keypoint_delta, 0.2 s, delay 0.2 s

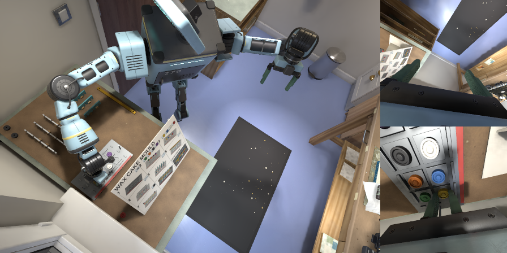R -275 1090 152, -13 97 -22, 84 -1 -55, 24. L 516 695 543, -6 94 -33, 98 0 -20, 110. Base. Camera 1974, 16 90 40, 98 -18 0

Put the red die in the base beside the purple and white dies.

R500499501488499508514499492 L500500500
